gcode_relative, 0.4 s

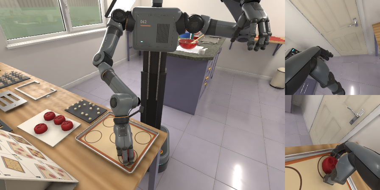R 684 -51 24, 0 1 -100, 96 28 0, 63, tips 17 7 124, 27 86 125, 6 86 125, -13 40 63. L 440 358 445, 0 -2 -100, -97 -24 0, 96, tips 17 13 122, 29 -106 123, 6 -107 125, -18 -107 121. Base. Camera 1081 56 572, -84 -11 -53, -14 99 2

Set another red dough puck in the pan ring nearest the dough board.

T1 G91 G1 X-0.6 Y-1.7 Z25.8 A0.0 B0.0 C0.0 S74.2
T1 M100 (ring) 0.2 -0.2 1.5
